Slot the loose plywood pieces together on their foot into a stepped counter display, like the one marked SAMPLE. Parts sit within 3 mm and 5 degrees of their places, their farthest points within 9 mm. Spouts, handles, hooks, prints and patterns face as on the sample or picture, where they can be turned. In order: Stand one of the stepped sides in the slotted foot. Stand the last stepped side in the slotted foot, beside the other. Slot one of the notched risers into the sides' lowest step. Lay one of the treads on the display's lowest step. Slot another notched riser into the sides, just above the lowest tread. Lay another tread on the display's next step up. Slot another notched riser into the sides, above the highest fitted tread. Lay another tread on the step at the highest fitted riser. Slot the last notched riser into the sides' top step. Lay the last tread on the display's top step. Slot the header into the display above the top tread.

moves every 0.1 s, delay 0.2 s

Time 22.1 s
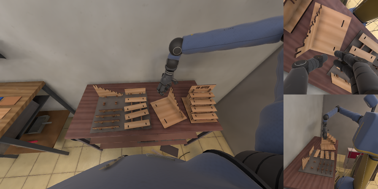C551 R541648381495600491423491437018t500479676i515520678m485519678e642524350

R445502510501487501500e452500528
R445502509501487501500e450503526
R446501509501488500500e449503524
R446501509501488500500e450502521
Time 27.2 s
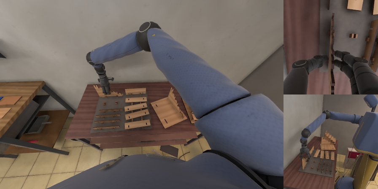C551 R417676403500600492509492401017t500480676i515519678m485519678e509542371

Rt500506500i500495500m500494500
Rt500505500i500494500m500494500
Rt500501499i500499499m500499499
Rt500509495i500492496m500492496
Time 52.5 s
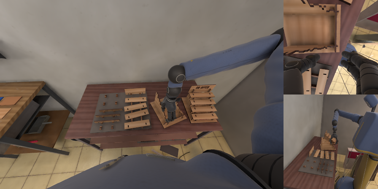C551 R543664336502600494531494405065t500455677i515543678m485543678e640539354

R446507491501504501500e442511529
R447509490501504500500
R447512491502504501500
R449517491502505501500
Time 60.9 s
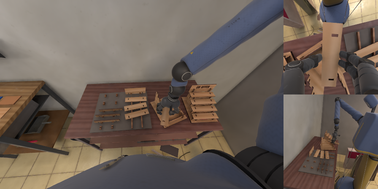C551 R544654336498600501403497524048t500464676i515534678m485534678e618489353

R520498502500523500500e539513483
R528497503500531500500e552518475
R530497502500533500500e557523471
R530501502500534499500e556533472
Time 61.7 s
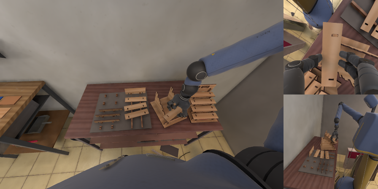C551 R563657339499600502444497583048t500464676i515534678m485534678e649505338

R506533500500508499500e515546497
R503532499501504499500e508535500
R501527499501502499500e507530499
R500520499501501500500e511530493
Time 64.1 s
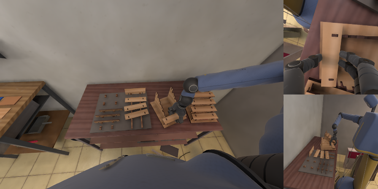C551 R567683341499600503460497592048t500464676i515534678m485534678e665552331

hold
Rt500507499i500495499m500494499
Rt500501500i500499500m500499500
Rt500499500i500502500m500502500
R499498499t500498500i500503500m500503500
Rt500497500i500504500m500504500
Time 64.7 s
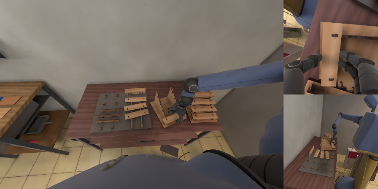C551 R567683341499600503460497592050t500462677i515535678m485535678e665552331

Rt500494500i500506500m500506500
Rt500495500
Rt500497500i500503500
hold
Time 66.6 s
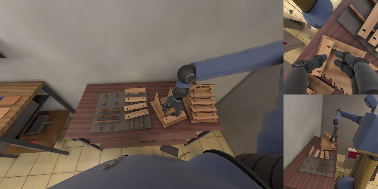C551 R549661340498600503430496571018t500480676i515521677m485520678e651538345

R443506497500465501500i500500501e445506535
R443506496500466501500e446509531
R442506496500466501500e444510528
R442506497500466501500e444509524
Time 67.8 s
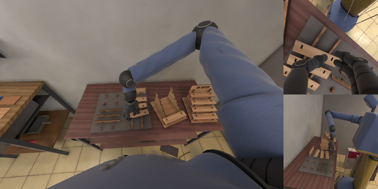C551 R477670336496600496426495433018t500479676i515520678m485520678e571544380

R443507497500466501500
R443508497500466501500
R449508498500469501500e448499493
R456510498500474501500
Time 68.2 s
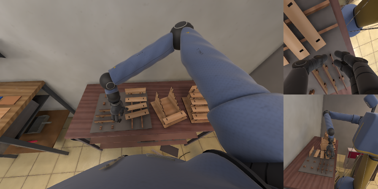C551 R454673335498600494468494405018t500479676i515520678m485520678e545545380

R470510498500483501500
R484509498500490500500
R495505499
hold
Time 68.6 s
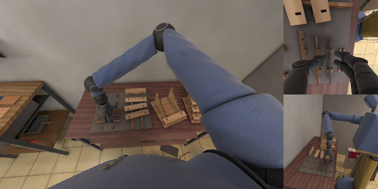C551 R436678334501600493505493400018t500479676i515520678m485520678e526545377

hold
hold
hold
R499499499
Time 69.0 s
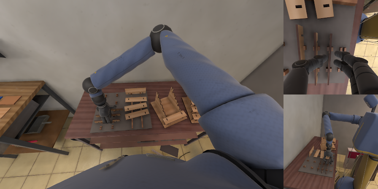C551 R434679334501600493509493401018t500479676i515520678m485520678e523546376

hold
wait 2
R499506499
R499512499
R499515499
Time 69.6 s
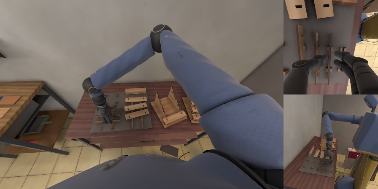C551 R434679334501600493509493401018t500479676i515520678m485520678e523546377

R499514500
R499509500
hold
hold
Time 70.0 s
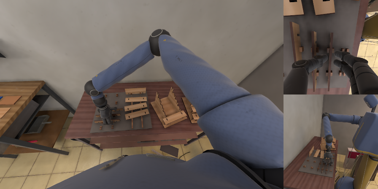C551 R434686334501600493509493401018t500479676i515520678m485520678e523551376

hold
R500500499t500504500i500495500m500495500
R500501499
Rt500504501i500495500m500494500
R499500499t500504501i500495500m500494500
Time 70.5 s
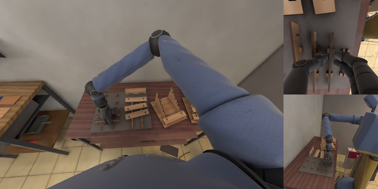C551 R434686334501600493509493401014t500481676i515518678m485518678e522551376

Rt500505500i500495500m500494500
Rt500506500i500494500m500494500
Rt500501500i500494500m500499500
Rt500505497i500496498m500495497
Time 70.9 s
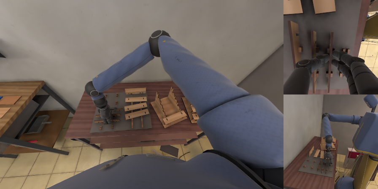C551 R434687334501600493509493401004t500486677i515512678m485512679e522552376

Rt500515493i500490495m500488495
R500498499t500524488i500484492m500482492
R500492499t500525487i500482491m500480491
R501484499
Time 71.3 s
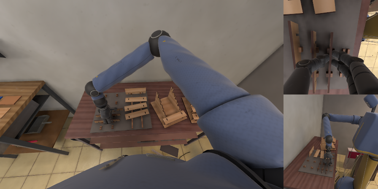C551 R434687334501600493509493401001t500487677i515510678m485510678e522552376

R504472500i500481491e510479503
R511461501500499500500i500482491e516469503
R525459502500498500500
R537463503500497500500
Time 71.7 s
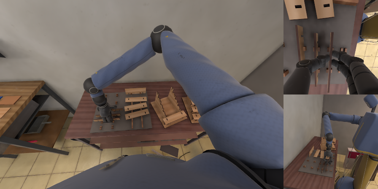C551 R435678334500600493509493401000t500488676i515510678m485510678e524547377

R548472505500497500500
R552480506499497500500
R554487506499497499500e555486503
R555491506500496499500e553486500
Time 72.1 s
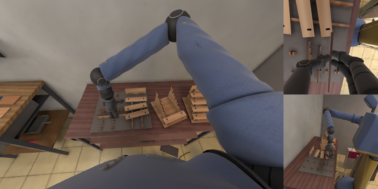C551 R452664337500600494513494401000t500488676i515510678m485510678e540534379

R555493506500496499500e555489498
R555495505499496499500e557492496
R555495506499496499500e560493494
R555495506500497499500e559493491
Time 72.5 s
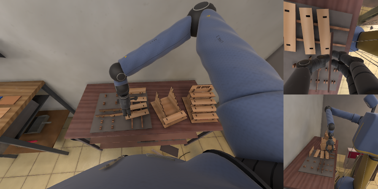C551 R475660340500600494518494402000t500488676i515510678m485510678e563528379

R555495506500497499500e560493488
R555495506500496499500e562493485
R555495506500496499500e561494482
R555495506500496499500e561495479
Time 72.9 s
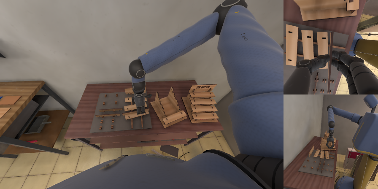C551 R499659343501600493523493403000t500488676i515510678m485510678e587525376

R554495506500497499500e562495475
R554494506500497500500e562495470
R555495506500496499500e561496468
R555494506500496499500e559497465
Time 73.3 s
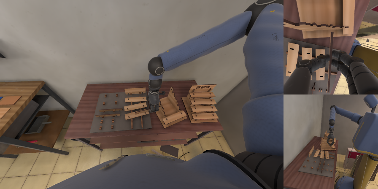C551 R522657347501600494528494404000t500488676i515510678m485510678e613522367

R555496506500497499500e555500463
R554498506500497499500e554502461
R554502506500496499500e553506459
R553506506500496499500e549510459
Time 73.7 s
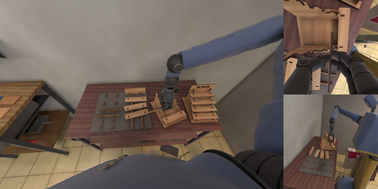C551 R546656350501600493533493406000t500488676i515510678m485510678e638521353

R547514505500497499500e540514465
R538521504500498499500e529518474
R522522502e519524485
R509518501501499499500e512526492
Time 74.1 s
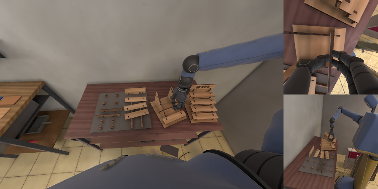C551 R567660353501600493538493408000t500488676i515510678m485510678e657525337

R501512499e506520497
R499507499
hold
hold
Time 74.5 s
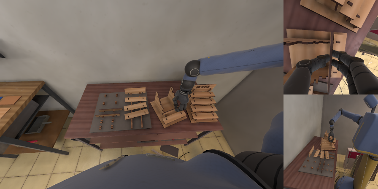C551 R572667354502600493539493408000t500488676i515510678m485510678e662533333

hold
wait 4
R498498499
hold
hold
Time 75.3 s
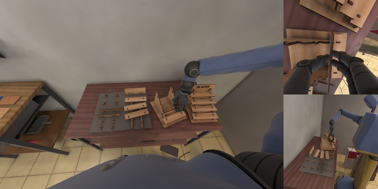C551 R572668354502600494539493408000t500488676i515510678m485510678e662534333

hold
R499501499
R498503498
R498506498
R499507499
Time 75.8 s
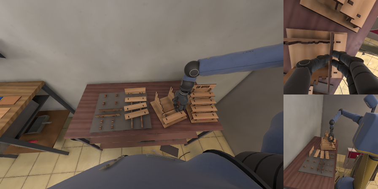C551 R571668354502600494539493408000t500488676i515510678m485510678e662534333

R499509499
R499509499
R499507499
R499504499
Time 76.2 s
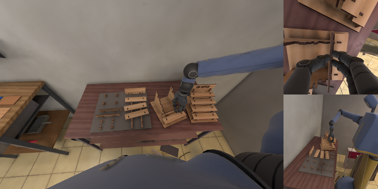C551 R571672353502600494539493408000t500488676i515510678m485510678e661537335

R499504499
R499505499
R499507499
R499507500
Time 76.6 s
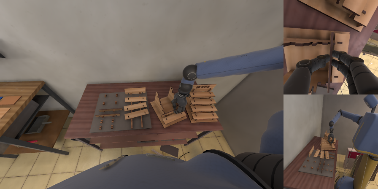C551 R571675353502600493539493408000t500488676i515510678m485510678e661539335

R499507500
R499505499m500479490
hold
hold
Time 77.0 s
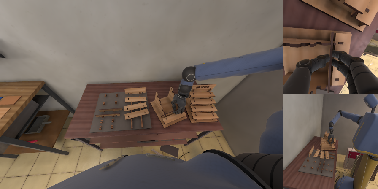C551 R571678354502600493539493408000t500488676i515510677m485510678e661540336

hold
hold
R499502499500501500500
hold
hold
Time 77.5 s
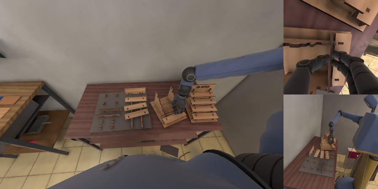C551 R571678354502600494539493408000t500488676i515510677m485510678e661540336

R499501499t500512495i500491497m500489496
R499499499t500501500i500499500m500499500e501497499
Rt500498500i500501500m500501500e501498499
Rt500497500i500502500m500502500
Rt500497499i500503499m500503499
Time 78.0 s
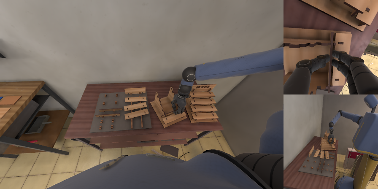C551 R571678354502600494539493408001t500487676i515511678m485511679e661540336

Rt500493500i500507500m500508500
Rt500495500m500507499
Rm500505500
Rt500499500m500501500
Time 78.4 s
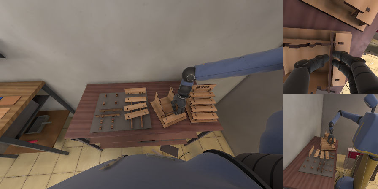C551 R571678354502600494538493408010t500483676i515515677m485515678e661540336

R499497499
hold
hold
hold
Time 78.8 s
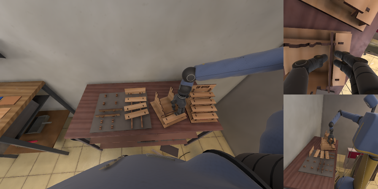C551 R571678354502600494538493408017t500480676i515519678m485520678e661540336

R499493499t500493500i500506500m500506500
R499485499t500485500i500514500m500514500
R498472499t500479500i500521500m500521500
R496461499
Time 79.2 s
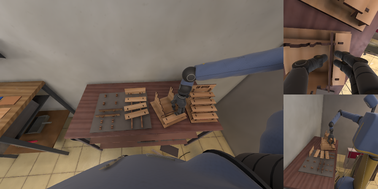C551 R571677353502600494538493408020t500478676i515520678m485520678e661539335

R492453501e501474494
R487450505500501500500e496471498
R478452509500502500500i500501500e488473506
R469457513500503500500e481475514
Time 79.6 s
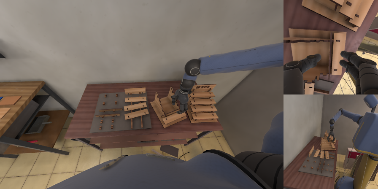C551 R570662354502600494538494408060t500458676i515540678m485540678e662532333

R461467516500504500500e471478523
R455476518500505500500
R452486520500505500500
R450493521500505500500
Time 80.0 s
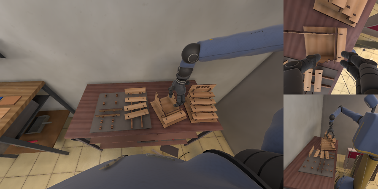C551 R558645359501600495534495406061t500457676i515541678m485541678e654520339

R450498521501506500500e458498532
R450501520501506500500e457499530
R450502520501505501500e458502527
R450504520501505501500e459504525
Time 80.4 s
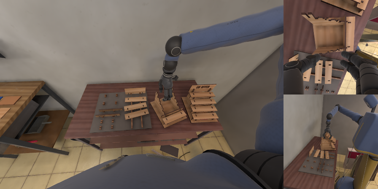C551 R538641368502600494527494404061t500457676i515541678m485541678e635516353

R450505521502505501500
R450507520502505500500
R452512520502505500500
R454518519501505501500
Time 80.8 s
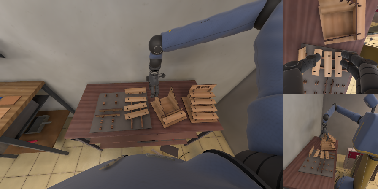C551 R517643377501600495519495402062t500457676i515541678m485541678e615517365

R459526517501505501500e461521517
R464533515502504501500
R471541512502503500500
R478546508
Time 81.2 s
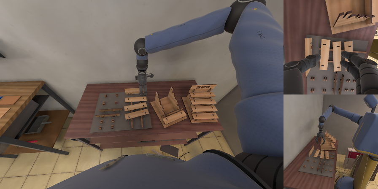C551 R498651385501600496512496401062t500457676i515541678m485541678e596523373

R486546504501501501500
R493541502e491528505
R498530500e494520502
R500518500
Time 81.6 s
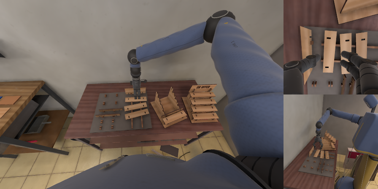C551 R488669389501600496509496400062t500457676i515541678m485541678e585536378

R500509498501500500500
hold
hold
hold
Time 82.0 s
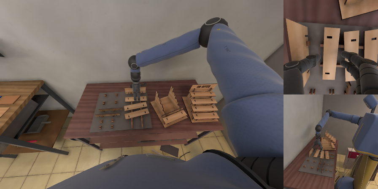C551 R487678389500600497508498400062t500457676i515541678m485541678e582541378

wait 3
R499499499
R498500499
R497503499
R495507500500501500500
R494511501
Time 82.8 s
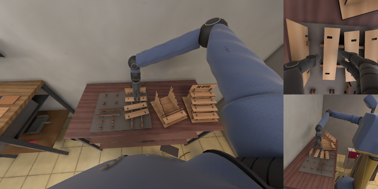C551 R487678389500600498508498400062t500457676i515541678m485541678e582541379

R495514501
R497513500
R499511498
R499505498
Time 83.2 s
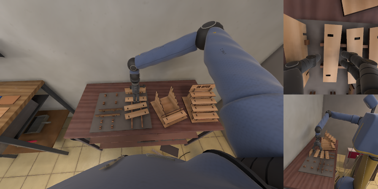C551 R486683390500600497507497400062t500457676i515541678m485541678e580545379

R499501499
hold
hold
R499499498t500504500i500496500m500496500
Rt500505500i500495500m500495500
